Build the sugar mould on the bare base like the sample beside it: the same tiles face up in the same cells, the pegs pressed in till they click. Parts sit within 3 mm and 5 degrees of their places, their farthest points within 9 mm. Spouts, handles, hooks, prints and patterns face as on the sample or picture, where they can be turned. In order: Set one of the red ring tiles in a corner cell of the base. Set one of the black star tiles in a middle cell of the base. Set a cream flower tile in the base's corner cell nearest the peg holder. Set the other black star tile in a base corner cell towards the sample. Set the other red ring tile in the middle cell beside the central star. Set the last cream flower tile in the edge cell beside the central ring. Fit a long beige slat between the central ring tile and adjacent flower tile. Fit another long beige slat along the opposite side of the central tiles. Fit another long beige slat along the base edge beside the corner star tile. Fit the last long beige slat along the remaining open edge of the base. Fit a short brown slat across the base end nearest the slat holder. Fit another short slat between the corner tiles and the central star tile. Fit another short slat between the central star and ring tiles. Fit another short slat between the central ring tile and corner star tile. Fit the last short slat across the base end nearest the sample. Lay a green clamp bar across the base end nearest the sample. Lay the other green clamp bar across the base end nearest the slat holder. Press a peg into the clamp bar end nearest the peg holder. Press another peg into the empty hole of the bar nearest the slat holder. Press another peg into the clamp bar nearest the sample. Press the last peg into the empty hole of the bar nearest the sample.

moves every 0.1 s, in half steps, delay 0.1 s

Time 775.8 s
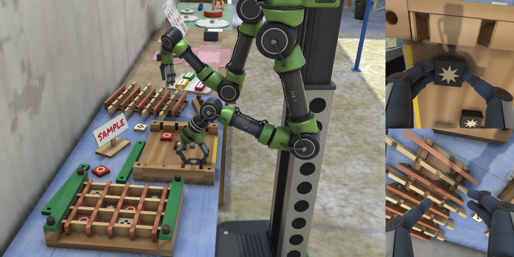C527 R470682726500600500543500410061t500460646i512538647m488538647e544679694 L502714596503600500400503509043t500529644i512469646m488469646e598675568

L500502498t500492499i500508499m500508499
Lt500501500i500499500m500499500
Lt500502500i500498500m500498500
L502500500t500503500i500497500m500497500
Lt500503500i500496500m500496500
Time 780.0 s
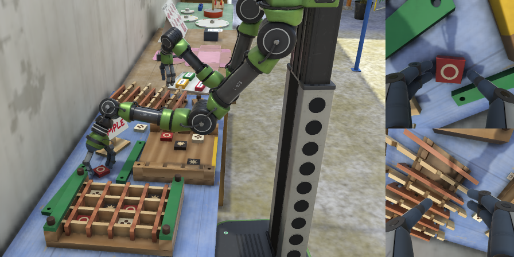C527 R470682727500600500543500410061t500460646i512538647m488538647e544679693 L414719591500600500430500429060t500539646i512462647m488462647e512662588

hold
hold
Lt500495500i500505500m500505500
L502500500
Lt500495500i500505500m500505500
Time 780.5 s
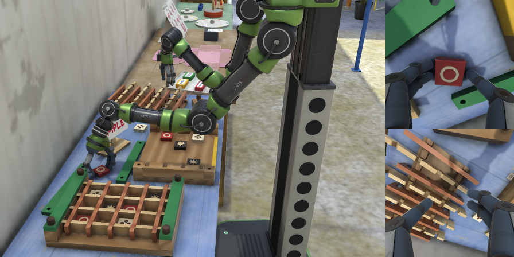C527 R470682727500600500543500410061t500460646i512538647m488538647e544679693 L414720591500600500430500429056t500537646i512464647m488464647e512662588

Lt500495500i500505500m500505500
Lt500495500i500505500m500505500
Lt500495500i500505500m500505500
Lt500494499i500504499m500504499
L502496498t500481494i500514496m500514496
L502482498t500469488i500524493m500524493
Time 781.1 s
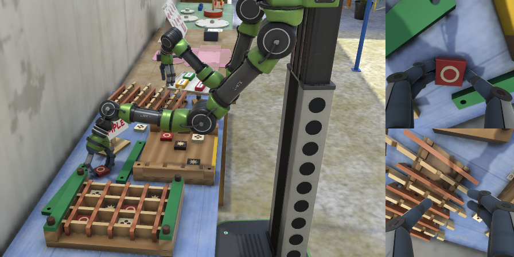C527 R470682727500600500543500410061t500460646i512538647m488538647e544679693 L414720591500600500430500429046t500532646i512469647m488469647e512662588

L502460498t500466485i500527491m500527491
L502432498t500467486i500528491m500528491
L502408498
L502388498
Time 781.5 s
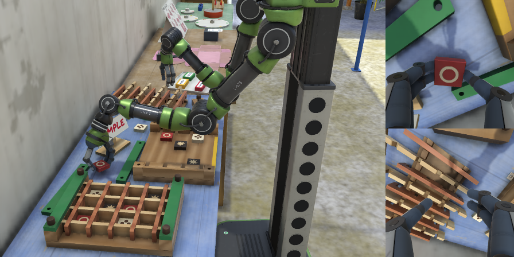C527 R470682727500600500543500410061t500460646i512538647m488538647e544679693 L414712591500600500430500429043t500529644i512469646m488469646e512662588

L508380502500502500500
L535392511500512498500
L569414522500524498500
L608454534500536498500
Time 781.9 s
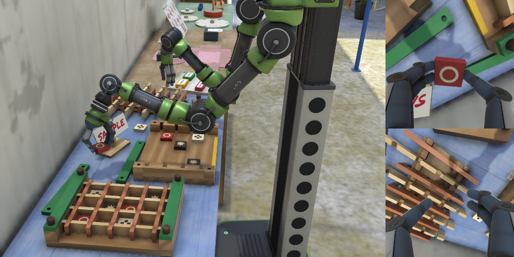C527 R470682727500600500543500410061t500460646i512538647m488538647e544679693 L417693592500600500427500432043t500529644i512469646m488469646e511662589

L633488541500544498500
L646510545500550498500
L648516546500550498500
L648518548500552498500
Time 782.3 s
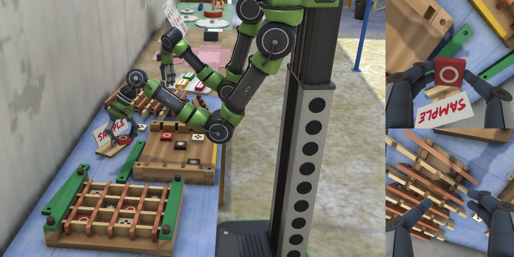C527 R470682727500600500543500410061t500460646i512538647m488538647e544679693 L440690599500600500411500454043t500529644i512469646m488469646e527671588

L648520548501550496500
L648520548501550496500
L648522546503550496500
L644530545502550498500
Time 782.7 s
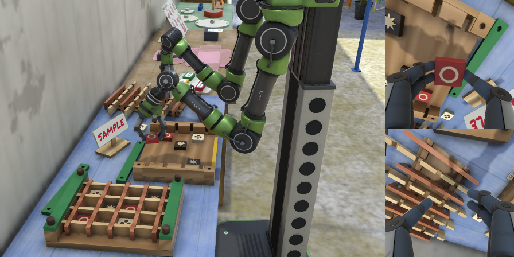C527 R470682727500600500543500410061t500460646i512538647m488538647e544679693 L465693607501600500402501483043t500529644i512469646m488469646e550679585

L633540541500546498500
L596560529500532498500
L556576517500518498500
L523578507
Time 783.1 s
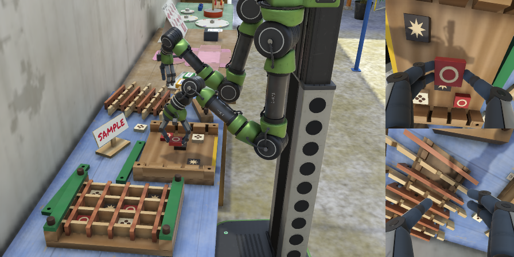C527 R470682727500600500543500410061t500460646i512538647m488538647e544679694 L486701614501600499400501507043t500529644i512469646m488469646e571681577

L508566502
L504540501
L502518498
hold
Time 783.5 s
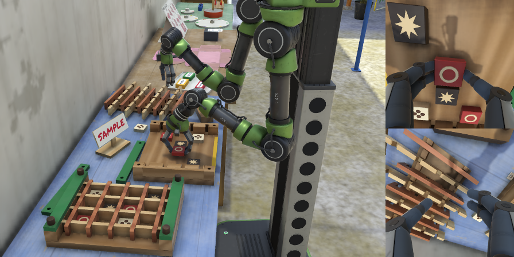C527 R470682727500600500543500410061t500460646i512538647m488538647e544679694 L488712615502600500400502509043t500529644i512469646m488469646e577680573

L502500498
hold
hold
L500504500
L498508500500500498500
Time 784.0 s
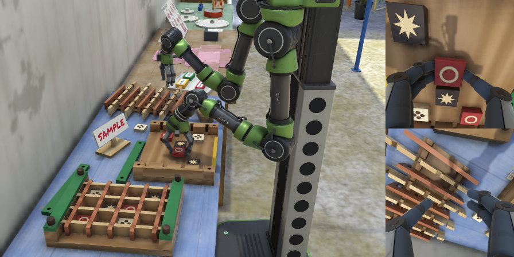C527 R470682727500600500543500410061t500460646i512538647m488538647e544679694 L488712614502600500400502509043t500529644i512469646m488469646e577680573

L498510498
L500508498
hold
hold
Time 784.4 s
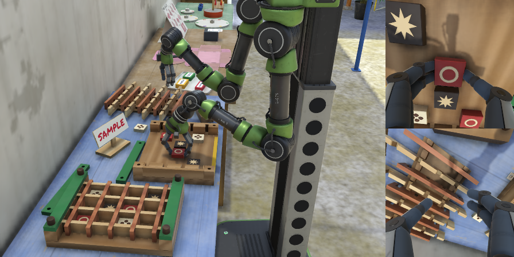C527 R470682727500600500543500410061t500460646i512538647m488538647e544679694 L487714614503600500400503509043t500529644i512469646m488469646e577680573

hold
L502502500500500502500t500476492i500522494m500522494
Lt500492498i500508499m500508499
Lt500501500i500499500m500499500
Lt500502500i500498500m500498500
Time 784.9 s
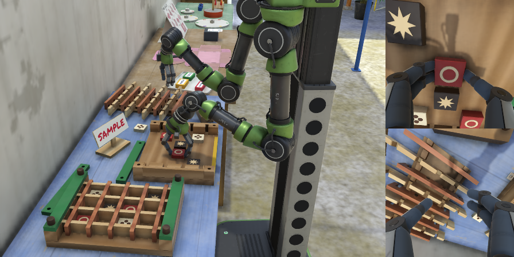C527 R470682727500600500543500410061t500460646i512538647m488538647e544679694 L487714614502600500400502509044t500530644i512469647m488469647e577680573

Lt500502500i500497500m500497500
Lt500503500i500496500m500496500
Lt500507501i500494500m500494500
Li500496500m500496500
hold
